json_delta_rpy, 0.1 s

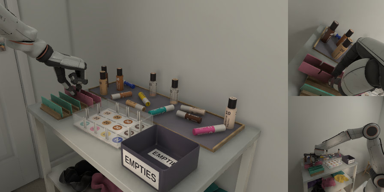R 611 325 855, 15 0 -99, 98 -16 15, 0, tips 21 58 176, 24 75 178, 9 61 96, -14 57 85, -30 57 77. Base. Camera 115 -455 1200, 71 60 -38, 65 -76 1

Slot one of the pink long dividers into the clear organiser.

{"arm": {"position": {"x": -0.8, "y": -1.7, "z": 12.2}, "middle": {"middle_x": 0.0, "middle_y": 0.1, "middle_z": -0.9}, "ring": {"ring_x": 0.1, "ring_y": 0.4, "ring_z": -1.1}}}
